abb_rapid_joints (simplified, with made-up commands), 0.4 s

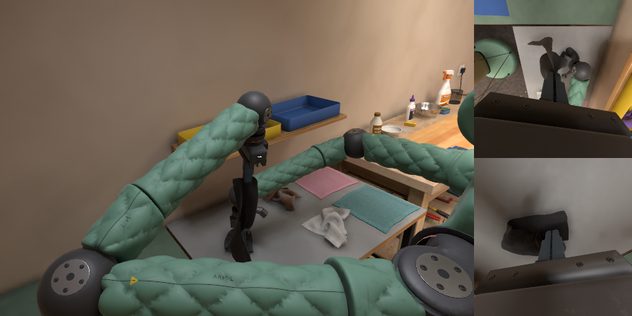R joints 84 12 -100 90 84 -78 19, 745 153 43, 0 0 -100, -87 50 0, 1. L joints 103 60 -74 131 101 -102 -32, 571 240 433, 21 0 -98, 95 -25 20, 2. Torso joints 648. Camera -49 678 856, 75 -50 -43, -57 -82 -6
T_ROB_R: MoveAbsJ [84.4,12.4,-100.1,90.1,83.9,-78.3,18.8], v10, fine, tool0;
T_ROB_R: g_MoveTo 1.2;
T_ROB_L: MoveAbsJ [102.9,59.5,-74.1,131.4,100.8,-102.0,-31.6], v10, fine, tool0;
T_ROB_L: g_MoveTo 2.3;
Set_torso [648.5];

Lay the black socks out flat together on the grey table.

T_ROB_R: MoveAbsJ [84.2,13.0,-100.3,91.7,83.4,-78.3,19.8], v30, fine, tool0;
T_ROB_R: g_MoveTo 30.0;
T_ROB_L: MoveAbsJ [102.8,59.5,-74.1,131.4,100.8,-102.0,-31.7], v10, fine, tool0;
T_ROB_L: g_MoveTo 0.0;
